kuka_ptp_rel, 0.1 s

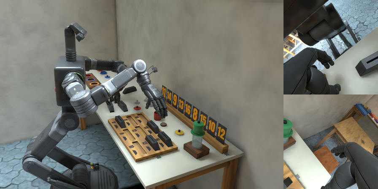R joints 124 80 -97 107 -116 102 -107, 425 -504 290, 1 1 -100, 57 -82 0, 96, tips 15 -12 123, 21 106 124, 4 106 125, -13 107 122, -28 104 102. L joints 78 24 -83 112 114 -91 -82, 260 36 98, 1 0 -100, 99 17 1, 48, tips 15 -15 124, 24 -78 125, 6 -78 125, -10 -40 65, -22 -39 59. Torso joints 267. Base. Camera 150 -1570 850, 17 90 -40, 98 -19 -1

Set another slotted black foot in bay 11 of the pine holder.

R: PTP_REL {A1 -0.17, A2 0.06, A3 -0.12, A4 0.03, A5 -0.07, A6 -0.21, A7 0.08}
L: PTP_REL {A1 -0.51, A2 4.01, A3 0.04, A4 2.31, A5 0.18, A6 -1.16, A7 -2.18}
L: GRIP(48.5)
L: SET_ring({ring_x 0.0, ring_y -1.0, ring_z 0.6})
SET_torso({t1 1.2})
